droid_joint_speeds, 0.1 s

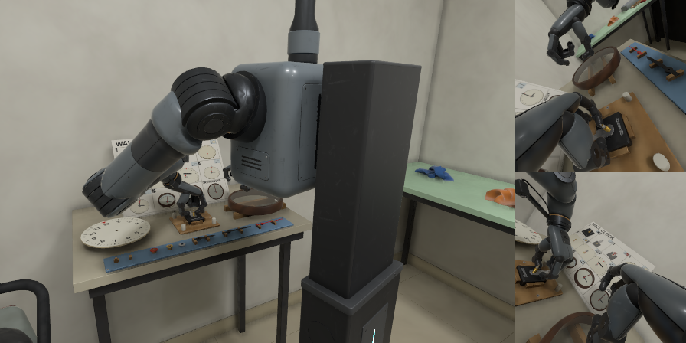R joints -1 68 -45 127 -25 -35 82, 486 -173 110, 41 12 -90, 86 27 43, 26, tips 17 17 107, 27 75 109, 6 44 75, -13 40 66. L joints 39 31 -52 91 74 -62 -42, 524 -7 25, -1 0 -100, 1 100 0, 8, tips 17 -27 108, 25 -60 109, 6 -44 67, -13 -42 59. Torso joints 746. Base. Camera -386 535 483, 70 -66 -27, -68 -73 1

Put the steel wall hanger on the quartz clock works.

[0.00, 0.00, 0.00, 0.00, 0.00, 0.00, 0.00, 0.73, 0.000, 0.000, 0.000, 0.000, 0.000, 0.000, 0.000, 0.000, 0.000, 0.000, 0.000, 0.000, -0.01, 0.01, 0.01, 0.00, 0.01, 0.00, -0.01, 0.89, 0.011, 0.014, -0.001, 0.006, -0.027, 0.001, 0.000, 0.000, 0.018, 0.000, 0.001, 0.013, 0.000, 0.000, 0.000, 0.00]
